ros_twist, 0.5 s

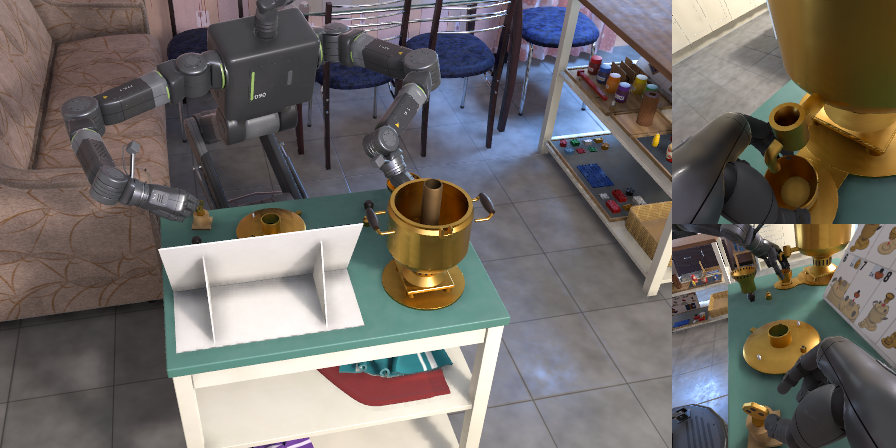R 446 -375 825, -46 53 -71, 74 67 2, 12, tips 15 27 124, 15 66 126, 6 43 74, -10 40 66, -21 39 59. L 720 107 769, 27 -27 -92, -70 -71 0, 50, tips 15 -10 124, 24 -75 125, 6 -75 126, -10 -42 56, -22 -41 51. Base. Camera 1944 -731 1975, -69 36 -63, 46 89 0

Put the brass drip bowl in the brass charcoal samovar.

right_twist: {linear: {x: 0.000, y: 0.000, z: 0.000}, angular: {x: 0.00, y: 0.00, z: 0.00}}
right_gripper: {position: 0.013}
right_thumb: {thumb_x: 0.000, thumb_y: 0.000, thumb_z: 0.000}
right_index: {index_x: 0.000, index_y: 0.000, index_z: 0.000}
right_middle: {middle_x: 0.000, middle_y: 0.000, middle_z: 0.000}
right_ring: {ring_x: 0.000, ring_y: 0.000, ring_z: 0.000}
right_little: {little_x: 0.000, little_y: 0.000, little_z: 0.000}
left_twist: {linear: {x: -0.001, y: 0.001, z: -0.020}, angular: {x: 0.00, y: 0.00, z: 0.00}}
left_gripper: {position: 0.035}
left_thumb: {thumb_x: -0.001, thumb_y: 0.013, thumb_z: 0.001}
left_index: {index_x: 0.000, index_y: -0.007, index_z: 0.001}
left_middle: {middle_x: 0.000, middle_y: -0.007, middle_z: 0.001}
left_ring: {ring_x: 0.001, ring_y: -0.003, ring_z: -0.001}
left_little: {little_x: 0.000, little_y: 0.000, little_z: 0.000}
cmd_vel: {linear: {x: 0.000, y: 0.000}, angular: {z: 0.000}}
